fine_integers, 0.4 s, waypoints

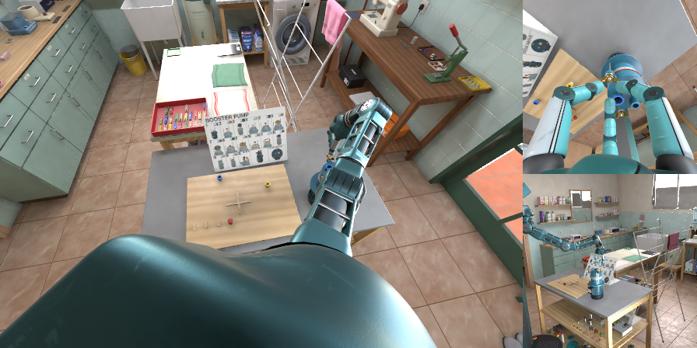R 674 88 327, 0 0 -100, -53 -85 0, 23, tips 0 -20 153, 17 10 152, -17 10 153. Base. Head 34 57. Camera 87 39 934, 45 31 -84, 56 -83 0
67413,8775,32655,30202,-8609,50,2307,0,-1987,15295,1690,976,15233,-1742,1006,15268,0,0,0,5995,9989

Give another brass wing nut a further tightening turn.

67021,8489,32439,31126,-4128,69,2278,0,-2051,15296,1664,995,15220,-1811,1038,15333,-1,0,1,5993,9989
